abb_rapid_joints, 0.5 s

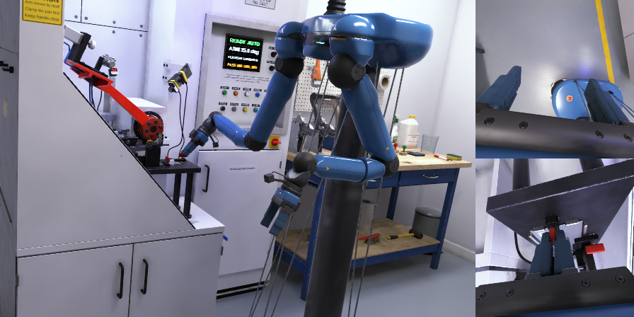R joints 71 17 86 40 -95 -75, 373 -625 996, 64 12 -76, -19 98 0, 8. L joints 7 -43 139 0 -70 165, 272 241 965, 42 6 -90, -12 -99 -12, 94. Torso joints 798. Base. Camera 823 1468 1457, -32 -92 -21, -95 30 11
T_ROB_R: MoveAbsJ [70.7,17.5,86.2,40.0,-95.0,-74.9], vmax, fine, tool0;
T_ROB_R: g_MoveTo 7.9;
T_ROB_L: MoveAbsJ [7.2,-43.1,138.8,-0.4,-70.3,164.6], vmax, fine, tool0;
T_ROB_L: g_MoveTo 94.0;
Set_torso [798.2];
Set_base [0.0,0.0,0.0];

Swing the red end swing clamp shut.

T_ROB_R: MoveAbsJ [70.7,19.9,82.6,40.4,-97.4,-79.5], vmax, fine, tool0;
T_ROB_R: g_MoveTo 21.2;
T_ROB_L: MoveAbsJ [7.0,-43.1,138.8,-0.5,-70.4,164.8], vmax, fine, tool0;
Set_base [0.1,0.0,0.0];
